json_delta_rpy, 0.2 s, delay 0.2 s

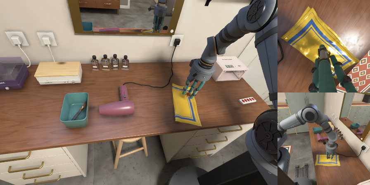R 117 -457 72, 0 -1 -100, -96 29 0, 37. Base. Camera 552 8 645, -20 -64 -74, -98 18 11

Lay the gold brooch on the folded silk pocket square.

{"arm": {"position": {"x": -0.1, "y": 6.9, "z": -16.9}, "grip": 0.22}}
